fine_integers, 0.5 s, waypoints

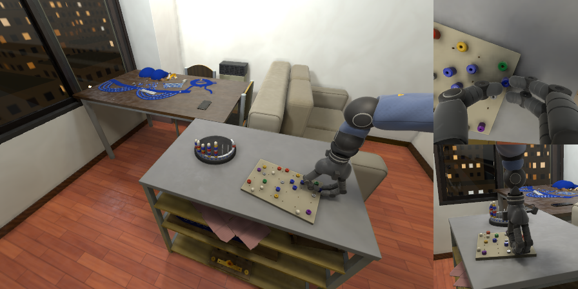R 640 -369 23, 1 0 -100, -20 -98 0, 7, tips 0 -17 158, 15 15 161, -15 10 158. Base. Camera 141 1 624, 79 8 -61, 9 -100 -1
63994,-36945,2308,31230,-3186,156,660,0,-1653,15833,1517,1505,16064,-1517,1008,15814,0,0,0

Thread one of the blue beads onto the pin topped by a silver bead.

64274,-36598,4679,31229,-3185,154,0,0,-1257,15589,1517,806,15763,-1517,973,15794,-2,-1,-4
